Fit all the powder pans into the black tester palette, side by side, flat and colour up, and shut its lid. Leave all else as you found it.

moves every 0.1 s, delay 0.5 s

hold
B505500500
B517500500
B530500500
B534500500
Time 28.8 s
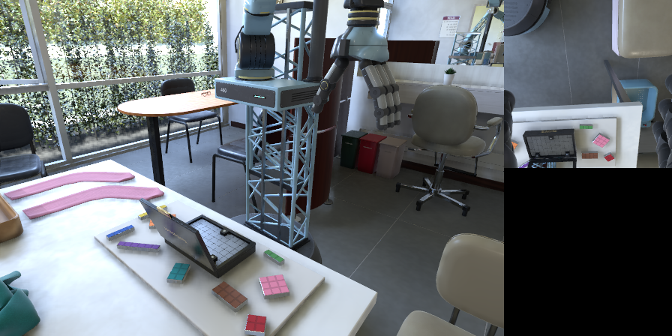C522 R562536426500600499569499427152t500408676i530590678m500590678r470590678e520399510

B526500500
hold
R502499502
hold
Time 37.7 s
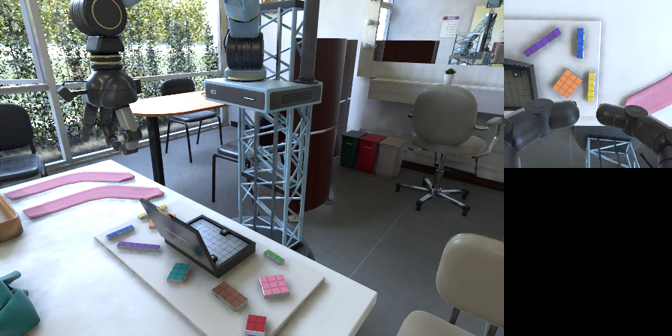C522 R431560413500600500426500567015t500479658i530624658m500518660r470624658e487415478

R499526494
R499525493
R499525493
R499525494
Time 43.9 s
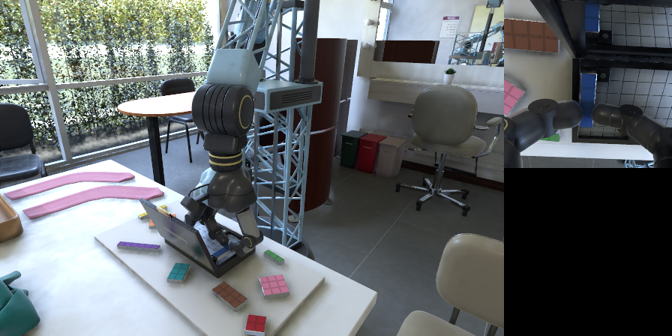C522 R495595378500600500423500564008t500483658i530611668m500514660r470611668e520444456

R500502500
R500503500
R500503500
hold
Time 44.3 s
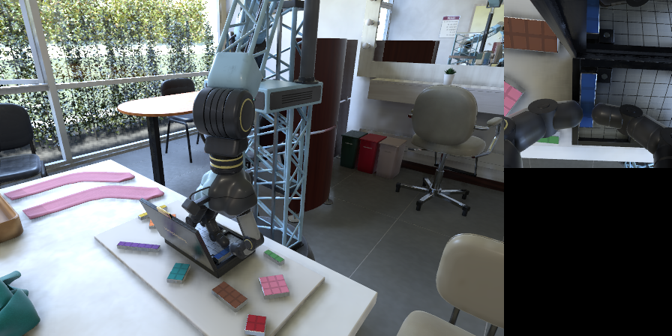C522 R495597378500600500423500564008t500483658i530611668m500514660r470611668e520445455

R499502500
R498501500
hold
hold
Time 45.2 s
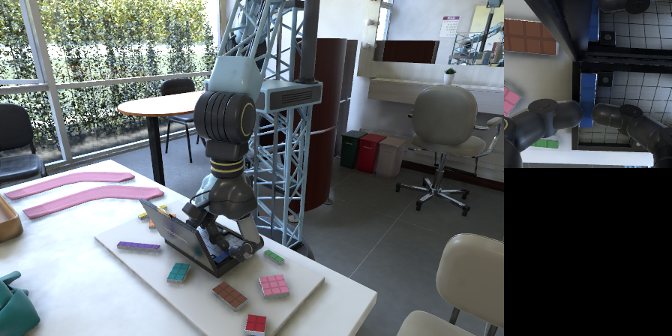C522 R495598377500600500423500564008t500483658i530610669m500514660r470611668e521447454

Rt500498500i500499500m500502500r500498501
Ri500501499m500502500r500497502
Rt500499500r500497502
Ri500503498
R500498500r500499501
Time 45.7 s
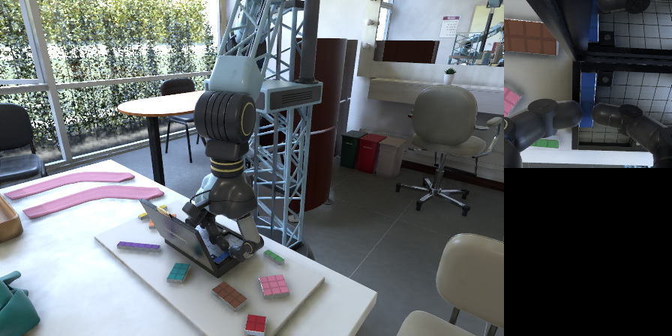C522 R495598377499600500423499564008t500482658i530610669m500514660r470611668e521447454

R500494500i500504498
R500484501499500499500
R499470502498500500500i500509493m500501500r500509493
R494459507496498503500i500511492r500511492
R485453514493494506500i500511492r500510492
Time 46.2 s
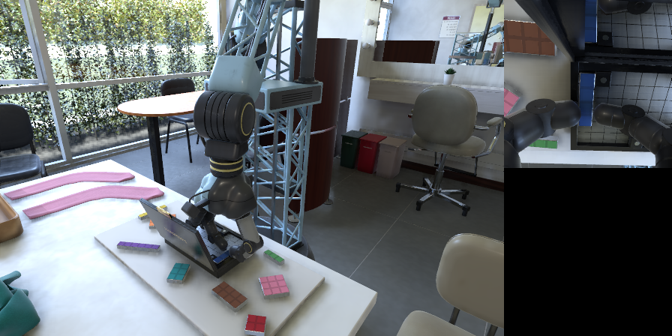C522 R495598377499600500424499565012t500481658i530608670m500516660r470608670e521446454

R476456521491487507500i500508494r500509492
R469463526490477506500r500506494
R467474525491472505500i500503498r500505495
R470483520492473504500e461469525
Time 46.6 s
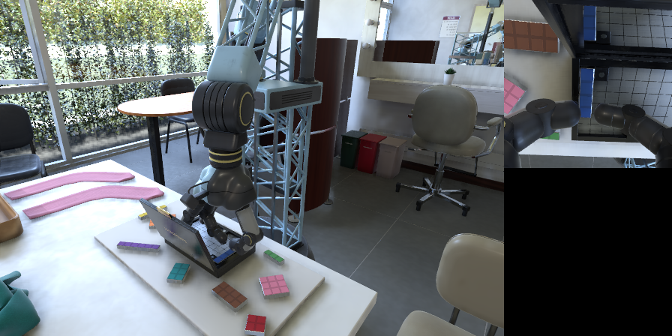C522 R494590378499600498423501564012t500481658i530614666m500516660r470612667e521438460

R476490516493476502500r500502499e464478518
R478493514494477501500e464484515
R477495512495478500500e461488512
R478497511496479500500i500501499e457491511
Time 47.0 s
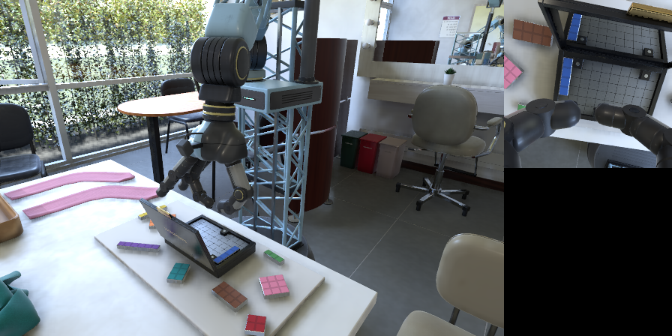C522 R484573386493598484411501545013t500480658i530623659m500517660r470622659e513420474

R479499509496479499500e455493510
R480499509496479499500e455496510
R478500507496478499500e455499509
R478502506496478498500i500502498e456503507
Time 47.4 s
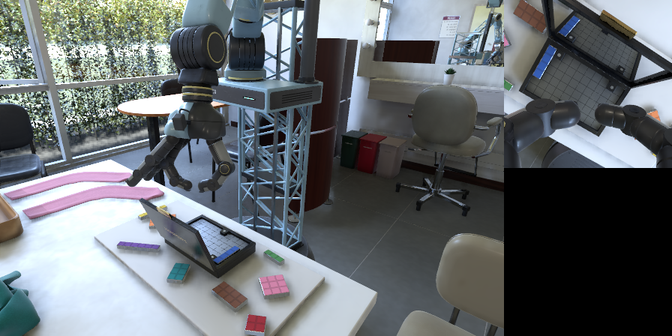C522 R474569392497596473401500512013t500480658i530624658m500517660r470626656e499413480

R478504506496477498500e459506505
R477506505497475497500e459509502
R475508503497471497500e455515498
R472513500497469497500
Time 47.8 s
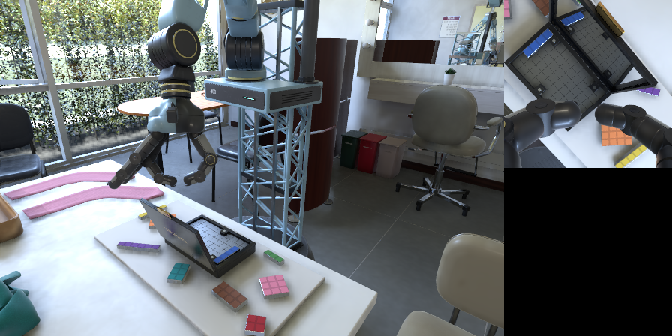C522 R466569396505595468402499482013t500480658i530623658m500517660r470625657e481411484

R470519497498465498500
R469525493499461498500
R472532487500461499500
R476538483500463499500m500501500
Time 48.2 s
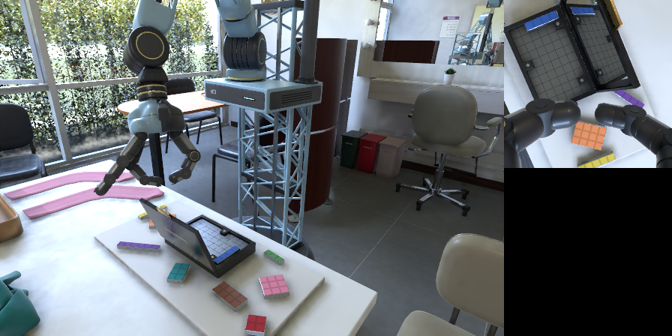C522 R457570398518593468413500451013t500480658i530623659m500517660r470625657e465414484

R485538482500470500500t500499500m500502500
R492535483500478500500
R499527488499487500500m500501500
R502520493499494500500
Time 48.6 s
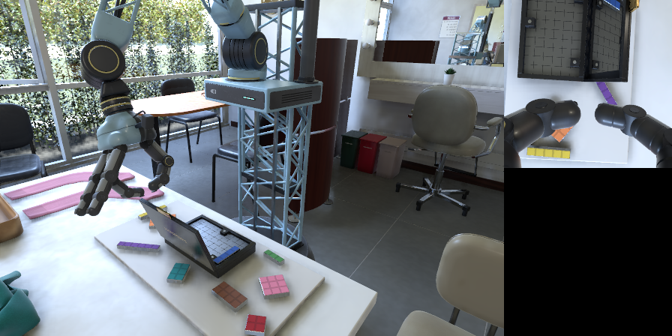C522 R446579396533592480448500414013t500480658i530623659m500517660r470625657e448429477

R502511497
hold
R501500500500500501500
hold
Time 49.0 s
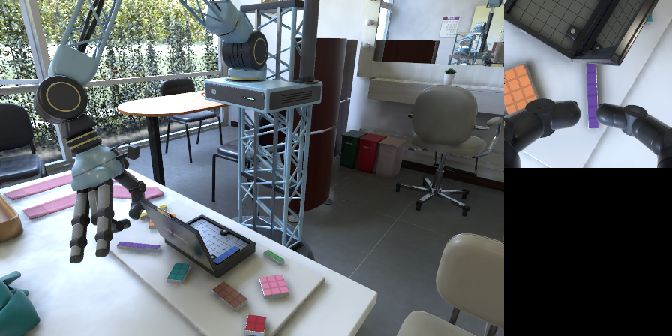C522 R441593390539592495485501401015t500480658i530623659m500519660r470625657e441447467

R500500500500500500500
R499501501
R498502502
R498504502
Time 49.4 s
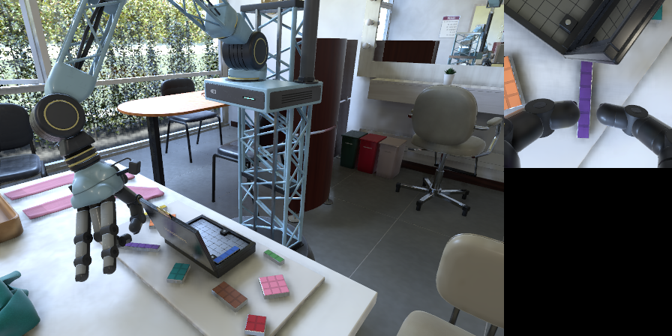C522 R441597388539592495488500401015t500480658i530623659m500519660r470625657e441449465

R501509501
R504512500
R505511500
R504508500i500502498
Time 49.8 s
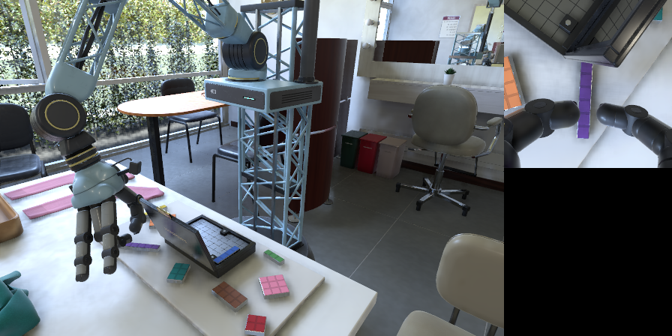C522 R441598388539592495488500401015t500480658i530623659m500519660r470625657e441449465

R502505500t500502499i500500499m500497498r500498502
R502504500t500502500i500502498m500498500r500499500
Rt500505500m500495500
Rr500501499
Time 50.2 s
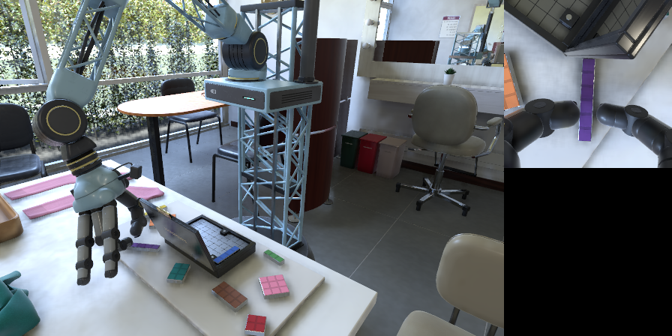C522 R442601389539592495488500401015t500480658i530623659m500519660r470625657e440452464

Rt500504500m500495500
Rt500501500m500499500
Rt500500499i500502498m500497498r500502498
R499498500i500499501r500499501
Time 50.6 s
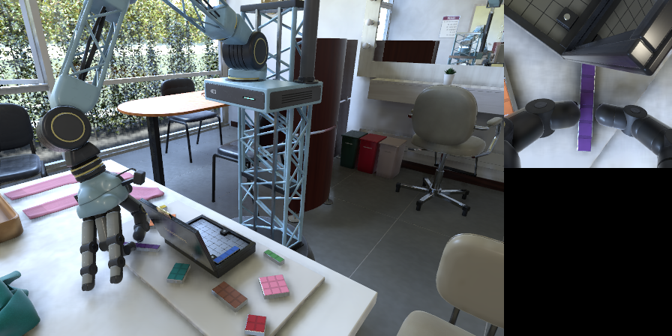C522 R443603389539592495488500401012t500481657i530620661m500517660r470622659e440453464

R497494500t500502499i500498502m500496498r500497502
R493487500i500497502r500497502
R487476500500499500500e503488506
R481465497500496500500i500498501r500495504
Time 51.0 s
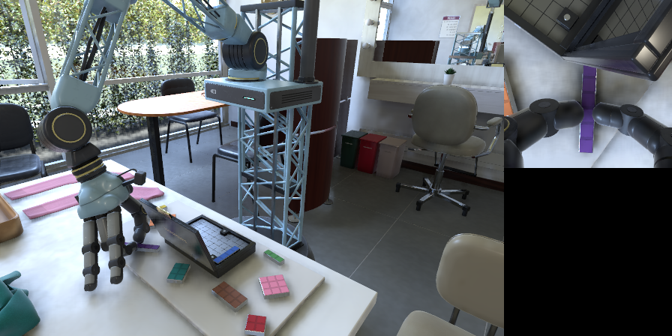C522 R443603389539592495488500401007t500484658i530621660m500515661r470622660e440453464

R473455491500491500500i500495503r500493505
R468452486500484500500i500494504r500494504
R467451481500476500500
R474454478500469500500
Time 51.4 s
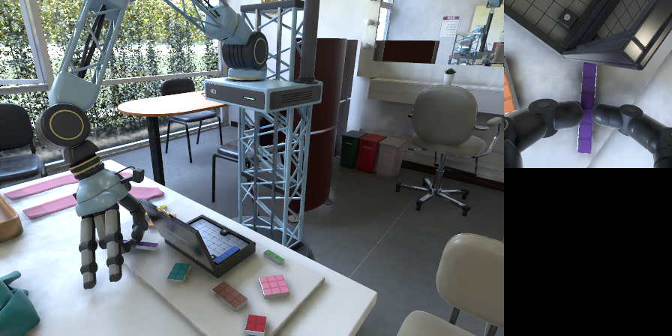C522 R441600389539592495488500401007t500483658i530618663m500514660r470618663e441450465

R486458479501461500500
R500464483501455499500
R516471488501452500500
R528478494501452500500
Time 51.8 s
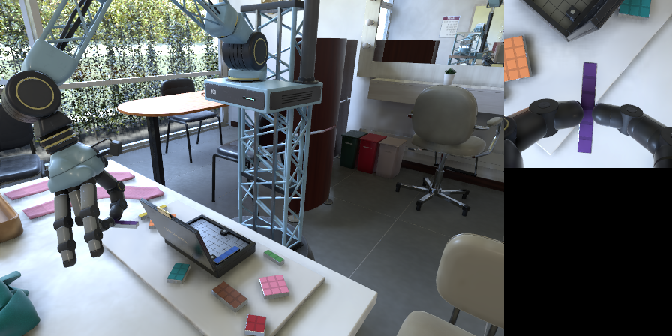C522 R430582385539592501504499400007t500483658i530613666m500514660r470611667e440448467

R539484500501453500500
R545489504500454500500e537484491
R549494508500456500500
R552497511500457500500
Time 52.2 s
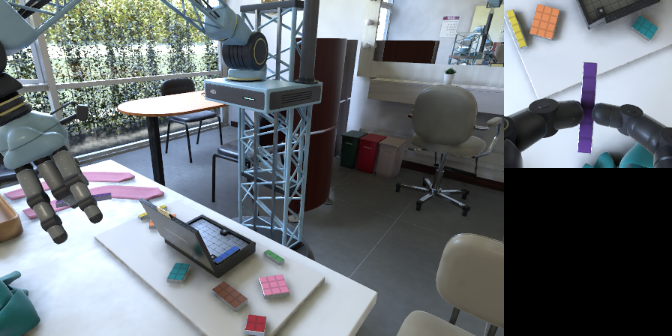C522 R426566378533592521556499417007t500483658i530611667m500514660r470611667e443456461

R554502513501459500500
R554506515500460500500
R554511516500461501500
R551517517500462500500
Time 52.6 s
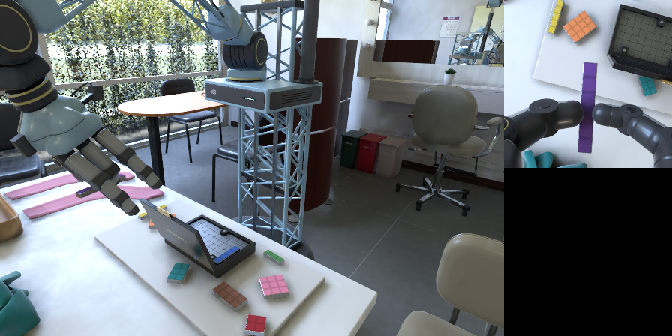C522 R440560379513592536594499467007t500483658i530611667m500514660r470611667e456450458

R548527517500465500500
R541537515500468500500
R532547513500474500500
R522550509500481500500
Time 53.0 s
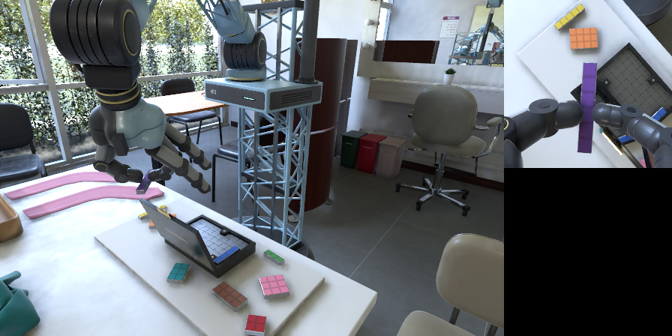C522 R461561384491592538597500524007t500483658i530611667m500514660r470611667e469440459

R512548505500489499500
R506539502499495499500
R502529501499498499500
R501518501
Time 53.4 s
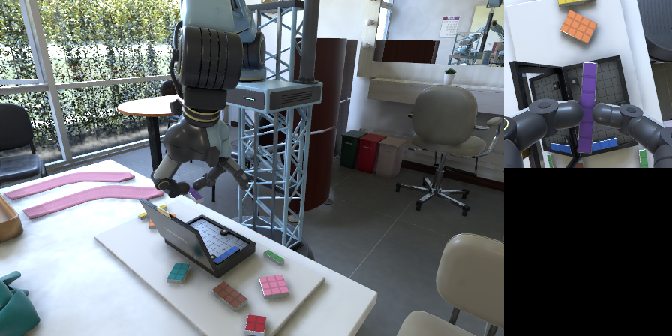C522 R479574390474592530575500566007t500483658i530611667m500514660r470611667e479439458

R500508501
hold
hold
hold
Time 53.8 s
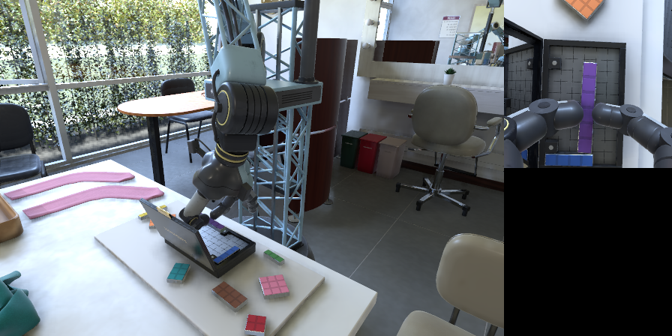C522 R483592392470592526565500576007t500483658i530611667m500514660r470611667e481447452

hold
R501500499500499500500
R502500498500498501500
hold
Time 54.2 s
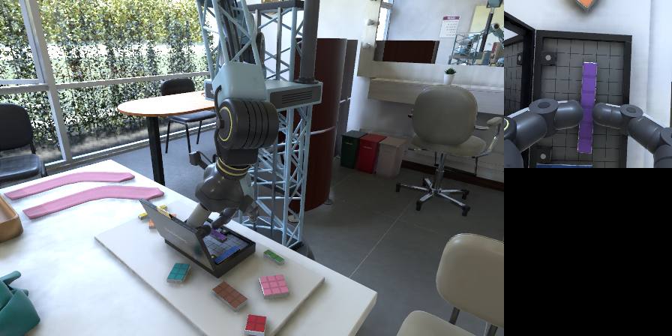C522 R484595392470592525564500576007t500483658i530611667m500514660r470611667e481448452

R501500500
R500501501
R500503500
R500505500
R500505500
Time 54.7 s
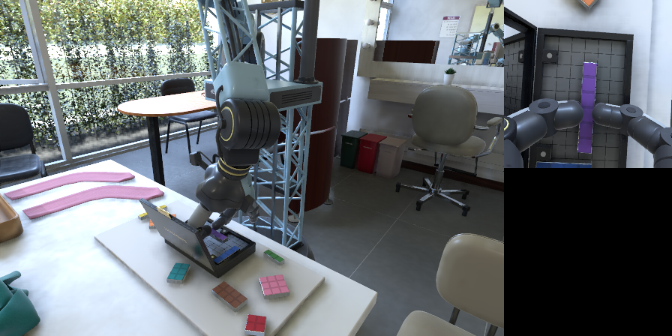C522 R484595392469592525563500578007t500483658i530611667m500514660r470611667e482449452

R500505500
R500504500
R499503500
hold
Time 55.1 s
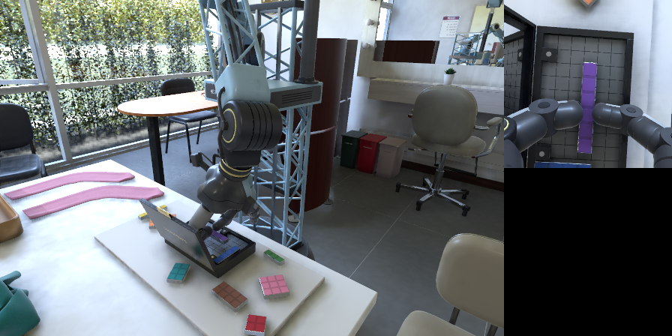C522 R484596392469592525563500578007t500483658i530611667m500514660r470611667e482450451

hold
hold
Rt500502499m500498500
Rt500501500m500499500
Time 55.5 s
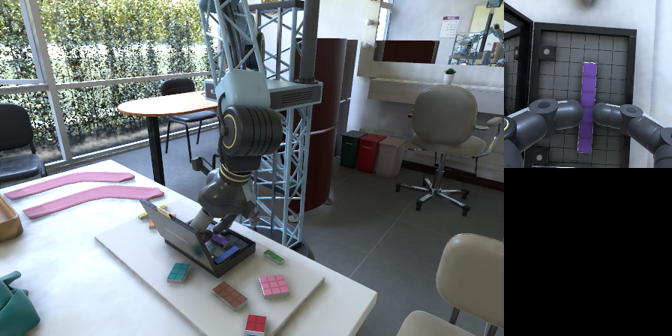C522 R484598392469592525563500578007t500483658i530611667m500514660r470611667e482451450

Rt500499500m500501500
hold
Rt500498500m500502500
Rt500498500i500505496m500503500r500506496
Ri500509493r500509493
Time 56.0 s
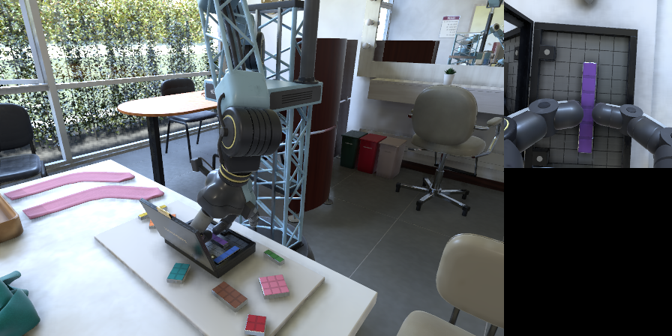C522 R484598392469592525563500578007t500483658i530611667m500514661r470611667e482451450

Ri500510493r500510492
R500499500i500507495r500508494
R500494500i500505496r500505496
R500490501500503499500r500503498
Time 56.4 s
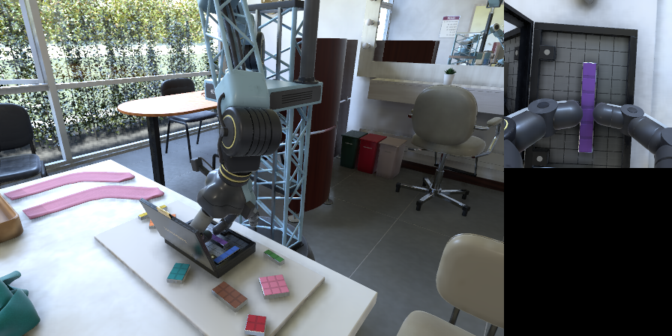C522 R484598392469592525563500578011t500482658i530612667m500516661r470612667e482451450

R501490502498512498500
R501494503496524496500r500503497
R501497503493533495500i500501499r500502498
R501497503492539494500
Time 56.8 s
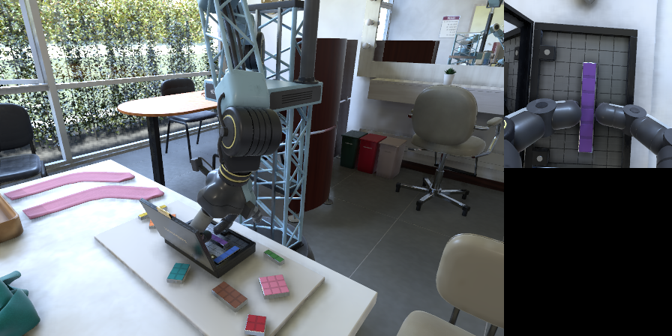C522 R484597392469592525563500578013t500481658i530622659m500517661r470624658e482450451

R502497504491542495500r500503498
R503498503490543497500e491483512
R503500503489543499500r500502498
R504501503489542500500
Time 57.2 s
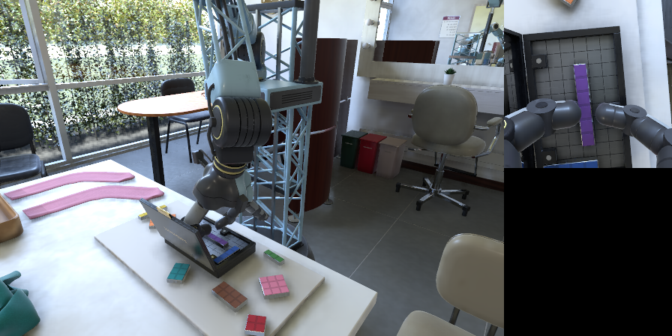C522 R485595392481594527582501557013t500481658i530624657m500517661r470623659e478448453

R504503503489541501500
R504503502490539502500t500498500m500501500
R503503503492533503500
R503502503494526503500
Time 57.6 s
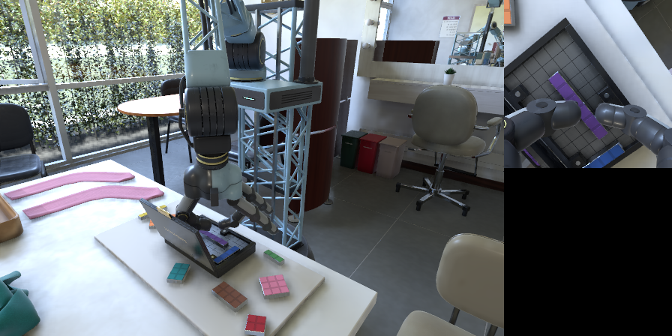C522 R486594393499598519600501501013t500481658i530625657m500517661r470625657e474441457

R502503503496518503500
R501503501497511502500t500501500m500499500
R500506501499505501500
R499508501
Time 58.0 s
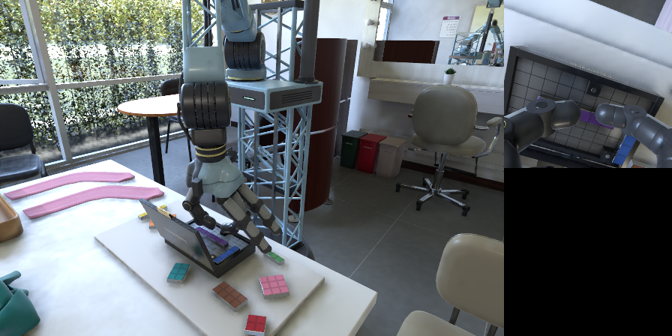C522 R488595394503600504586500449015t500480658i530625657m500518661r470625656e480435461

R500508501
R500505499
R497503496
R494501493e501504497
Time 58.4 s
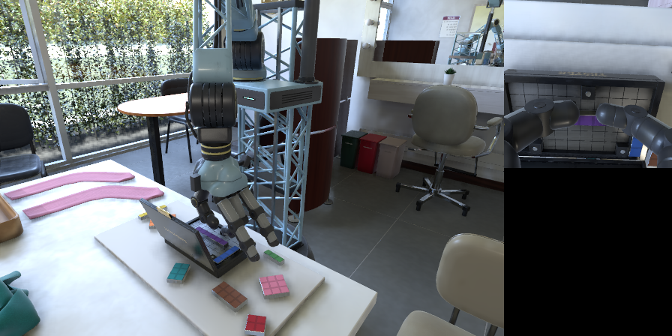C522 R488597394500600500575500434014t500480658i530625657m500518661r470625656e485434461

R494500493e501503498
R496500496e501502499
Re500501499
hold
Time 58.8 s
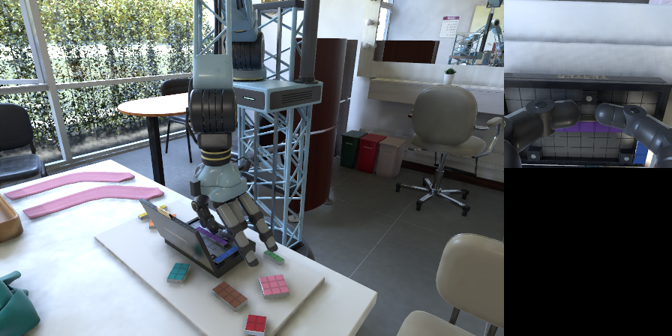C522 R488599394500600500575500434014t500480658i530625657m500517661r470625656e485436459

hold
hold
R500499499
R498499498
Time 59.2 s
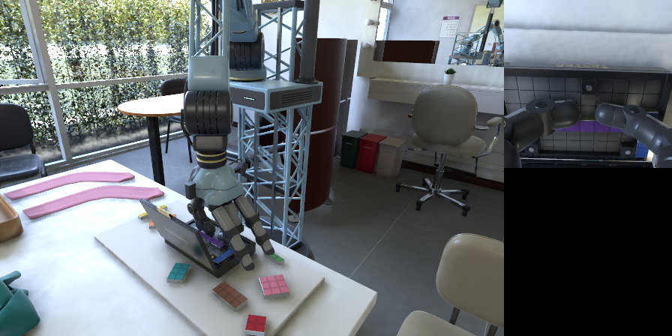C522 R486600392500600500575500434014t500480658i530625657m500517661r470625656e485437459

R497499496
R495499496
R496499495500501500500
R496500496
R496500495500502500500
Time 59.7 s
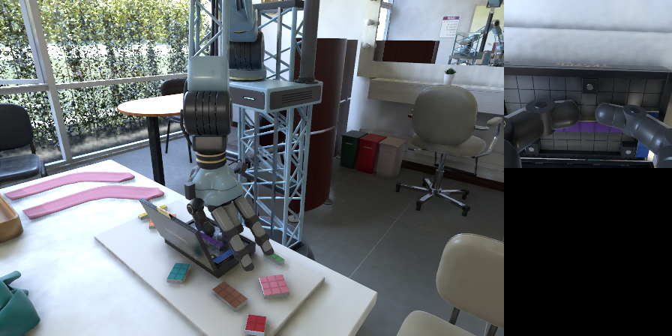C522 R486599391500600500575500434014t500480658i530625657m500517661r470625656e485437459

R496500495
R496499495
R496500496500501500500
R496500496
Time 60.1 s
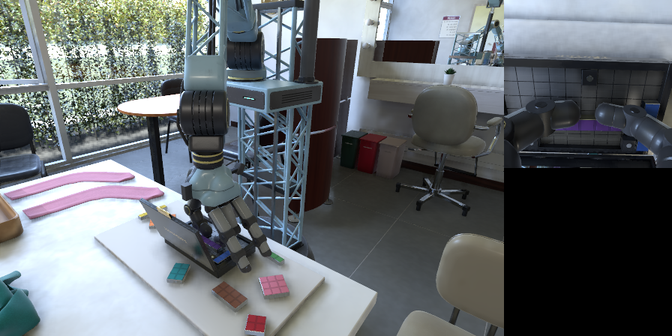C522 R485599390500600500575500434013t500480658i530625657m500517661r470625656e484437458

R495500496
R496500495
R496500495
R496500495
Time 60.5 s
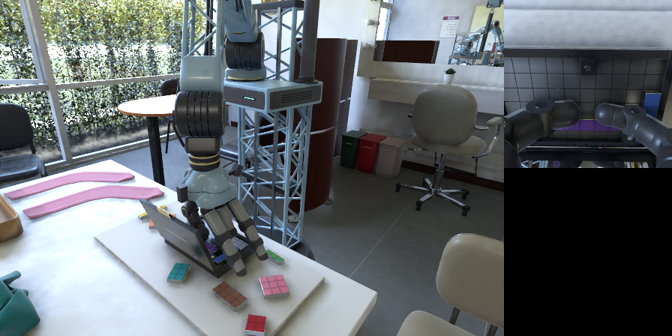C522 R483599388500600500574500433013t500480658i530625657m500517661r470625656e483438458

hold
R498500499
hold
hold
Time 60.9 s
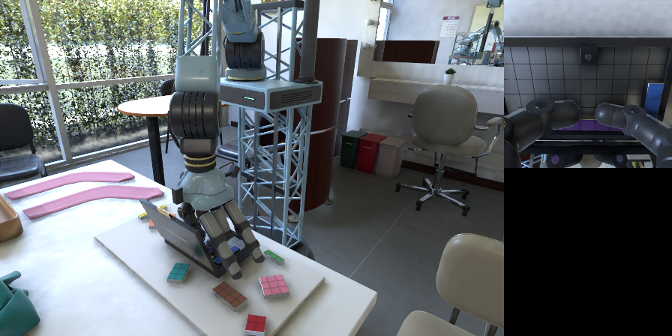C522 R481599386500600500573500432013t500480658i530625657m500517661r470625656e483440457

R501499501
R502498502m500500499
R503494503
R504491503t500499500m500502500
R510489497500503500500t500495499m500505500
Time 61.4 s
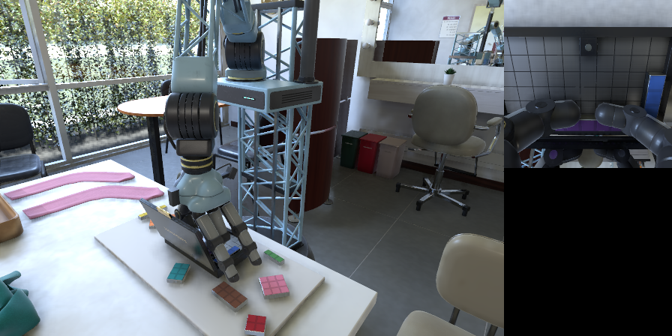C522 R480599385500600500573500432013t500480658i530625657m500517661r470625656e482440457

R517491491500508500500t500492499m500508500
R525492483500512501500t500489500m500511500
R530493480500514501500t500488501m500512500
R532495477500515500500t500489502m500510500
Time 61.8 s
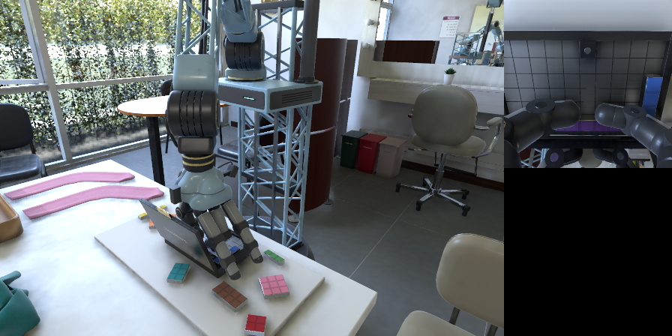C522 R481597386500600500573500432014t500480658i530625657m500517660r470625656e483438458

R532498476500516500500m500506500
R532501475500516500500
R533502475500516500500t500499499
R531505476500515500500
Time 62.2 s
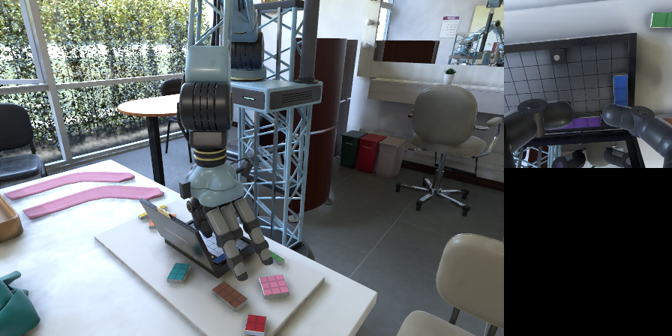C522 R490594380500600500563500422034t500470658i530625657m500528660r470625656e491439457

R529506477499515500500
R525506481499513500500
R521505485499511500500
R514505489499507500500
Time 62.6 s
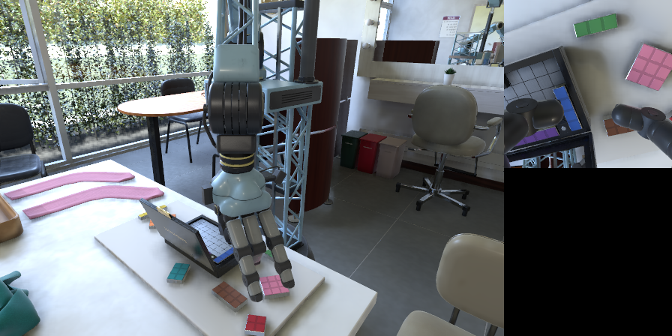C522 R504594370500600501543501410047t500463659i530625657m500534660r470625656e501445453

R510504493500505500500
hold
hold
hold
